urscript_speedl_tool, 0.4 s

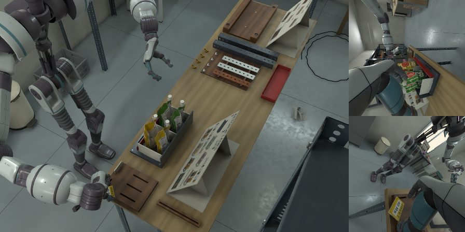R -312 1458 663, 32 94 12, -30 -2 95, 52, tips 21 9 153, 21 107 155, 9 54 93. L -69 1295 1246, 67 58 -46, 57 0 82, 89, tips 21 -3 153, 30 -113 154, 6 -113 154. Base. Camera 1499, -1 81 59, 100 1 0

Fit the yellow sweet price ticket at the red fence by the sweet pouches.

speedl(in_tool([0.008, -0.004, 0.021, 0.00, 0.00, 0.00]), a=5) # right
rq_move(144) # right
set_thumb([0.000, 0.000, 0.000]) # right
set_index([0.000, 0.000, 0.000]) # right
set_middle([0.000, 0.000, 0.000]) # right
speedl(in_tool([0.000, 0.000, 0.000, 0.00, 0.00, 0.00]), a=5) # left
rq_move(63) # left
set_thumb([0.000, 0.000, 0.000]) # left
set_index([0.000, 0.000, 0.000]) # left
set_middle([0.000, 0.000, 0.000]) # left
set_base([0.000, 0.000, 0.000])
